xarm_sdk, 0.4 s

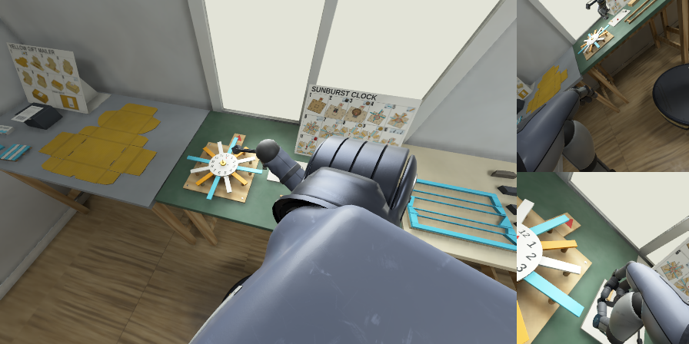R 352 -464 74, -1 0 -100, 47 -88 0, 1, tips 18 34 106, 18 57 108, 7 45 63, -10 43 56, -22 42 51. L 283 399 232, 0 0 -100, -35 94 0, 96, tips 15 29 113, 21 -122 113, 4 -123 115, -12 -123 111, -29 -118 91. Base. Head -54 55. Camera 92 -59 699, 34 -46 -82, -81 -59 0
right.set_servo_cartesian([351.6, -463.8, 73.8, -179.9, 0.6, 28.3])
right.set_gripper_position(11)
right.move_thumb(17.6, 34.3, 106.3)
right.move_index(18.5, 56.6, 108.1)
right.move_middle(6.6, 44.6, 62.9)
right.move_ring(-10.0, 43.1, 56.0)
right.move_little(-21.7, 41.5, 51.3)
left.set_servo_cartesian([283.2, 398.6, 232.3, -179.9, -0.1, -159.5])
left.set_gripper_position(850)
left.move_thumb(14.6, 28.9, 113.0)
left.move_index(21.2, -121.9, 113.5)
left.move_middle(4.2, -122.7, 114.8)
left.move_ring(-12.3, -123.4, 111.3)
left.move_little(-28.8, -118.2, 91.3)
base.move(0.0, 0.0, 0.0)
head.move(-53.8, 55.0)

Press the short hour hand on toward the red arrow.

right.set_servo_cartesian([424.7, -425.0, 84.8, -180.2, 0.0, 72.1])
right.set_gripper_position(0)
right.move_thumb(19.6, 48.0, 99.0)
right.move_index(21.5, 43.7, 100.4)
right.move_middle(6.6, 44.6, 62.8)
right.move_ring(-10.2, 43.4, 55.8)
right.move_little(-21.4, 41.5, 51.3)
left.set_servo_cartesian([283.6, 399.1, 231.9, -179.9, -0.1, -159.5])
left.move_thumb(14.7, 29.2, 112.8)
left.move_index(21.2, -122.4, 112.9)
left.move_middle(4.2, -123.1, 114.4)
left.move_ring(-12.4, -123.4, 111.3)
left.move_little(-29.2, -119.9, 90.0)
base.move(0.0, -0.1, 0.0)
head.move(-53.7, 54.9)
